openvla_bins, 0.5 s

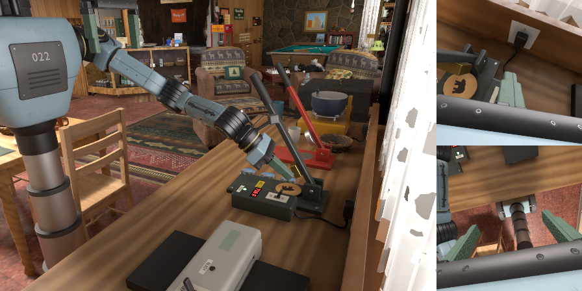R -225 -222 665, 2 93 38, -46 34 -82, 110. L 188 78 810, 75 67 3, -30 38 -88, 0. Camera 512, -2 -93 -38

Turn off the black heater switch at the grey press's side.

128 128 128 128 128 128 255 139 164 139 128 128 128 0
